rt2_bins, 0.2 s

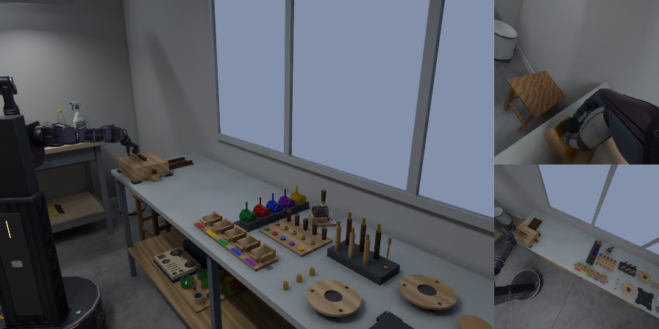R 648 -354 71, 0 0 -100, 82 -57 0, 15, tips 12 20 104, 12 58 105, 6 37 59, -8 35 52, -18 34 47. Base. Camera -1639 -1030 732, 95 -3 -31, -4 -100 -2

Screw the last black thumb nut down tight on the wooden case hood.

0 128 128 128 128 128 128 195 123 128 128 132 128 128 128 128 128 128 128 128 128 128 128 128 128 128
